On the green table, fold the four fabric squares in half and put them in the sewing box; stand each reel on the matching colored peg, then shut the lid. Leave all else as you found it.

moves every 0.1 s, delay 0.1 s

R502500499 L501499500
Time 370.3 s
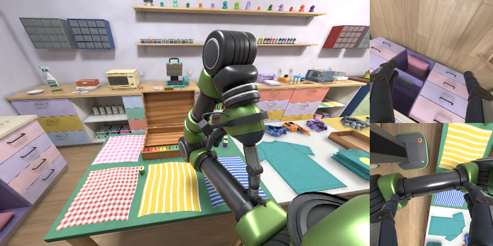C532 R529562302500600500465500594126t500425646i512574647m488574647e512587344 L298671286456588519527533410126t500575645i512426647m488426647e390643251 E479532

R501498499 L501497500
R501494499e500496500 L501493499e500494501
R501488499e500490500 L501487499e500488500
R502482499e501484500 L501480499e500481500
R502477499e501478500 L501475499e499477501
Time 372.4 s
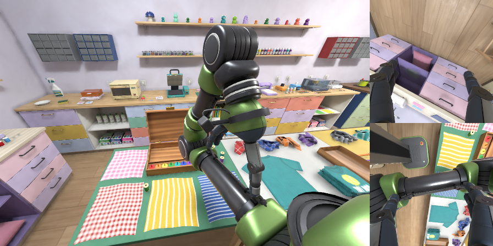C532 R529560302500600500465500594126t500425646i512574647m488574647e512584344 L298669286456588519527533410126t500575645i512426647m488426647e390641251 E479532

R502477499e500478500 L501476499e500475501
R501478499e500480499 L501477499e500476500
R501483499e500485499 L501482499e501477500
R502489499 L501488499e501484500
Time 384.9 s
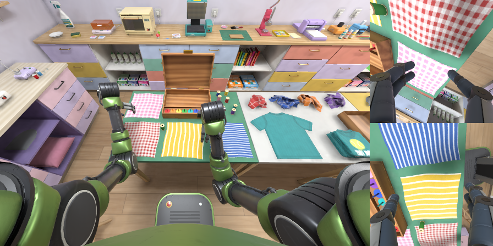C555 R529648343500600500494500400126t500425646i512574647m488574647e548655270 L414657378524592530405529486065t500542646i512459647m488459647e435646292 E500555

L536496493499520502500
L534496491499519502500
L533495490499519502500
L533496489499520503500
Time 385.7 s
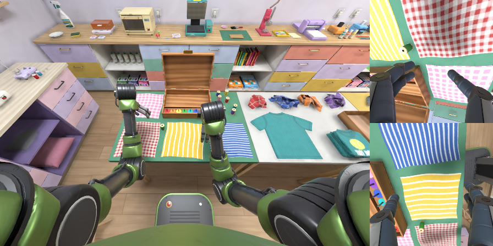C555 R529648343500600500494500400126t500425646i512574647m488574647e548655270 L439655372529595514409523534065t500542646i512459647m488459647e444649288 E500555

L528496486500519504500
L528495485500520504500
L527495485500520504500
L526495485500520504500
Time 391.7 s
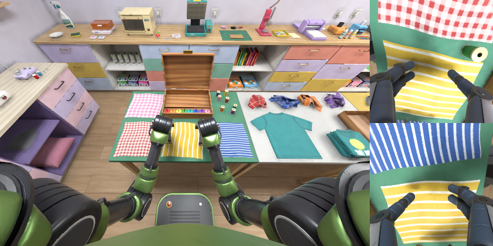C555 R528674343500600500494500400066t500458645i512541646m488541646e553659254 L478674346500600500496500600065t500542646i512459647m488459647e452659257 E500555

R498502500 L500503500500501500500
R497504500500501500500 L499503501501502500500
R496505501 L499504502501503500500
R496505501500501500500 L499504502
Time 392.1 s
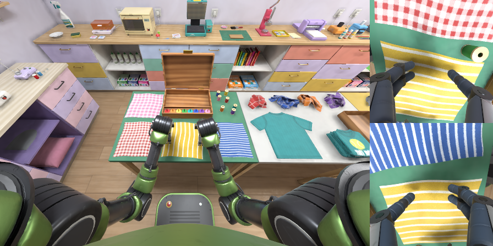C555 R527675343500600500493500400066t500458645i512541646m488541646e553659254 L477675347500600500498500600065t500542646i512459647m488459647e451659257 E500555

R496504501 L500505502500502500500
R496504501500501500500 L500505502500502500500
R496504501 L500505502500503500500
R497505500 L500505501
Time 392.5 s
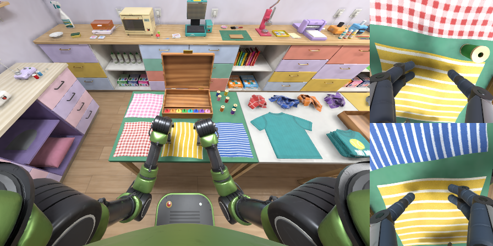C555 R525677344500600500492500400066t500458645i512541646m488541646e553659254 L477677348500600500501500600065t500542646i512459647m488459647e451659257 E500555

R498505500 L500505500
R499505500 L500505500500501500500
R499505500 L500505500
R500505499 L500505500
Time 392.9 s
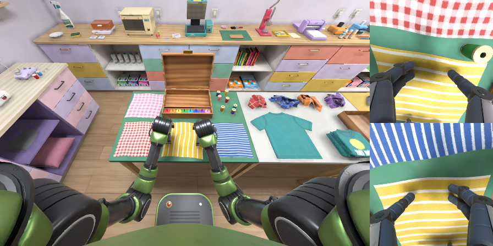C555 R525679344500600500492500400066t500458645i512541646m488541646e553659254 L477679348500600500502500600065t500542646i512459647m488459647e451659256 E500555

R500505499 L500505499
R500503499500501500500
R500502499 L500502499
hold
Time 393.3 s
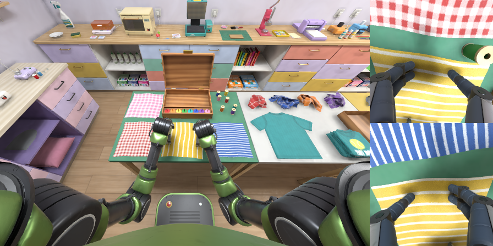C555 R525681344500600500491500400066t500458645i512541646m488541646e553659253 L477681348500600500502500600065t500542646i512459647m488459647e451659256 E500555

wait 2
R500500499 L500500499
R500501499 L500501499
R500502499 L500502499
R500502499 L500502499
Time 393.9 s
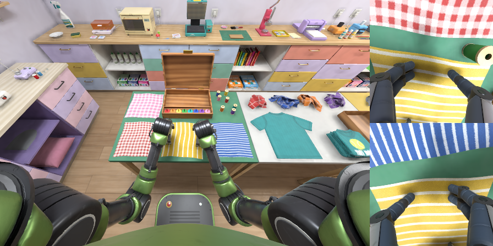C555 R525681344500600500491500400066t500458645i512541646m488541646e553659253 L477681348500600500502500600065t500542646i512459647m488459647e451659256 E500555

hold
hold
Rt500505500i500495500m500495500 Lt500495500i500505500m500505500
hold
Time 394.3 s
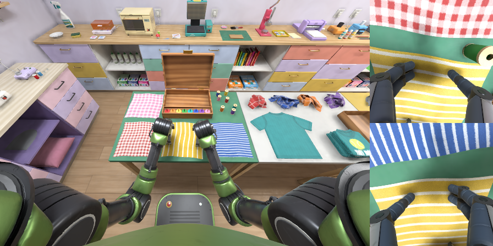C555 R525681344500600500491500400065t500459645i512540646m488540646e553659253 L477682348500600500502500600064t500541646i512460647m488460647e451659256 E500555

Rt500505500 Lt500495500
Rt500505500i500495500m500495500 Lt500495500i500505500m500505500
Rt500505500i500495500m500495500 Lt500495500i500505500m500505500
Rt500505500m500495500 Lt500495500i500505500m500505500
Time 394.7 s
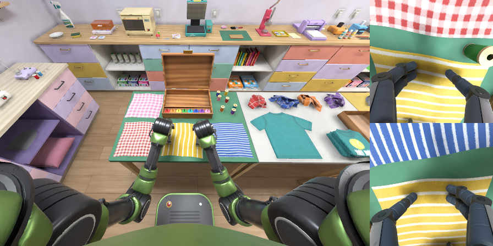C555 R525681344500600500491500400055t500464645i512536646m488536646e553659253 L477681348500600500502500600055t500536646i512464647m488464647e451659256 E500555

Rt500505500i500495500m500495500 Lt500494500i500505500m500505500
Rt500505500m500495500 Lt500494500i500505500m500505500
Rt500505500i500496500m500495500 Lt500494500i500505500m500505500
Rt500505500i500496500m500495500 Lt500494500i500505500m500505500
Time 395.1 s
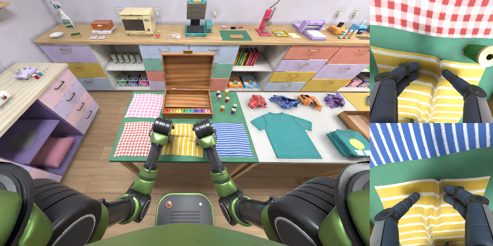C555 R525681344500600500491500400045t500469645i512532646m488531646e553659253 L477681348500600500502500600044t500530646i512469647m488469647e451659256 E500555

Rt500504500i500496500m500495500 Lt500494500i500505500m500505500
Rt500504500i500496500m500495500 Lt500494500i500505500m500505500
Rt500504500i500496500m500495500 Lt500494500i500505500m500505500
Rt500504500i500496500m500496500 Lt500494500i500505500m500505500
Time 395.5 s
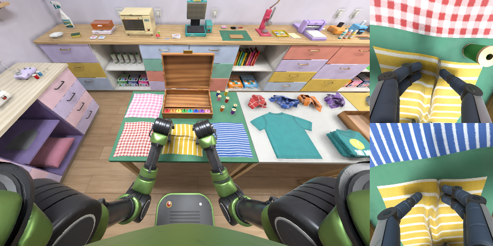C555 R525681344500600500491500400035t500474645i512527646m488525646e553659253 L477681348500600500502500600031t500523646i512475646m488475647e451659256 E500555

Rt500504500i500496500m500496500 Lt500494500i500505500m500505500
Rt500504500i500496500m500496500 Lt500494499i500505500m500505500
Rt500504500i500496500m500496500 Lt500494499i500505500m500505500
Rt500504500m500496500 Lt500494500i500505500m500505500
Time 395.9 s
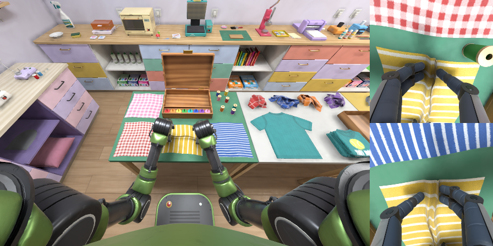C555 R525681344500600500491500400026t500479645i512523646m488521646e553659253 L477681348500600500502500600019t500516645i512480646m488480646e451659256 E500555

Rt500504500i500496500m500496500 Lt500495500i500505500m500505500
Rt500504500m500496500 Lt500495500i500504500m500505500
Rt500504501i500496501m500496501 Lt500495500i500505500m500505500
Rt500504501m500496501 Lt500495500i500504500m500505500
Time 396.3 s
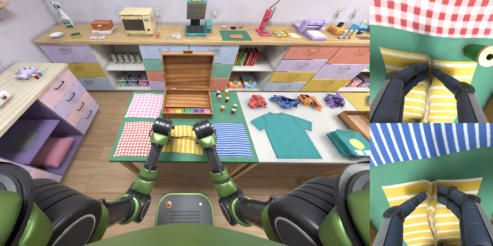C555 R525681344500600500491500400019t500483645i512519646m488518646e553659253 L477681348500600500502500600009t500511645i512484646m488485646e451659256 E500555

Rt500504500i500496500m500495500 Lt500495500i500504500m500505500
Rt500505500i500495500m500494500 Lt500495500i500505500m500505500
Rt500505500i500495500m500494500 Lt500495500m500505500
Rt500505500i500495500m500495500 Lt500494500i500505500m500505500
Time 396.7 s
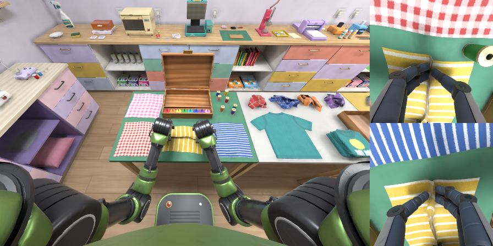C555 R525681344500600500491500400007t500489645i512514647m488512647e553659253 L477681349500600500502500600000t500506646i512489647m488490647e451659256 E500555

Rt500505500i500495500m500494500 Lt500497500i500506500m500506500
Rt500505500i500495500m500494500 Lt500498499m500507499
Rt500505500i500495500m500494500 Li500508499m500508499
Rt500504500i500495500m500493500 Lt500489495i500508496m500508496
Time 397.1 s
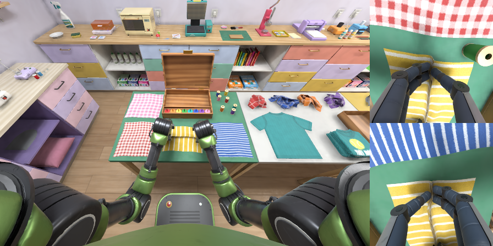C555 R525681345500600500491500400000t500492646i512510647m488508647e553659253 L477681349500600500502500600000t500507647i512490648m488491648e451659256 E500555

Rt500501499i500494500m500497499 Lt500476487i500517491m500517491
Ri500493500 Lt500465477i500525485m500525485
Ri500492499 Lt500463474i500528484m500528484
Rt500509497i500494497m500492497
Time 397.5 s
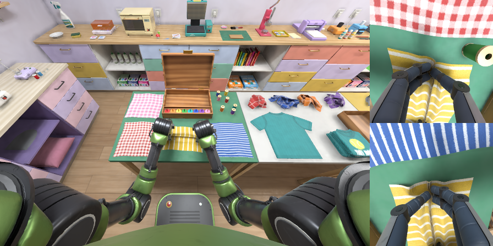C555 R525681344500600500491500400000t500490646i512506648m488507648e553659253 L477681349500600500502500600000t500506646i512492647m488493647e451659256 E500555

Rt500522489i500486492m500482492
Rt500532480i500477486m500474486
Rt500534476i500474484m500471483
Rt500533477m500472483
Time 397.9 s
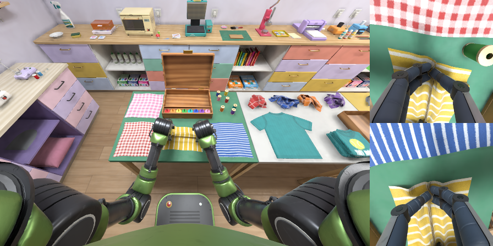C555 R525681344500600500491500400000t500492646i512505647m488505647e553659253 L478681348500600500502500600000t500505646i512492647m488493647e451659256 E500555

hold
hold
Rm500473484
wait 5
R502501499 L498500499
R502499499 L498499499
R502496499 L498496499
R502492499 L499492499
R502488499 L499487499
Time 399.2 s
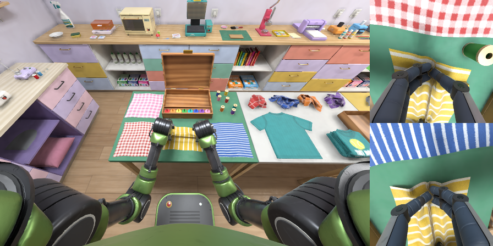C555 R524680344500600500492500400000t500493645i512505647m488505647e553659253 L478680348500600500502500600000t500505646i512492647m488493647e451659256 E500555

R502485499 L499485499
R502483500 L499482499
R502480500 L499479500
R502479500501500500500 L499478500
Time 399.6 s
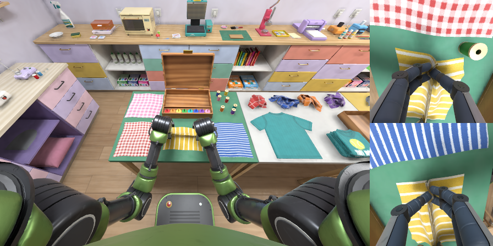C555 R525674344500600500492500400000t500493645i512505646m488505647e552659256 L478674348500600500502500600000t500505646i512492647m488493647e452659258 E500555

R502479500 L499478500501499500500
R503479501 L499478499
R503479501501500499500 L500478499502499501500
R503478502 L500478499
